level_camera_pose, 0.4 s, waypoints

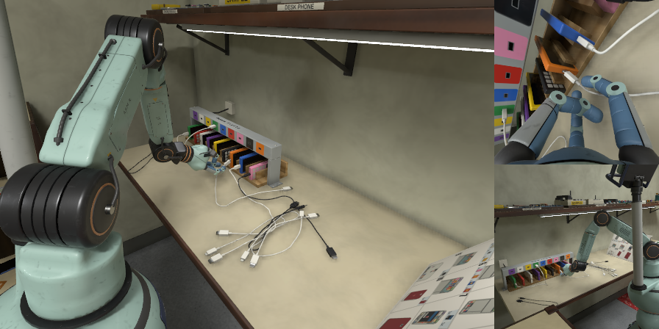R -97 490 941, 67 51 54, -42 86 -30, 26, tips 0 29 103, 15 8 147, -15 9 146. Base. Camera 536, 0 46 89, 100 -1 0
R476622485567551554458586470026t500500500i500500500m500500500 B500500500

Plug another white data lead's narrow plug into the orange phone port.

R477624486566552554460585467026t500501500 B501500500
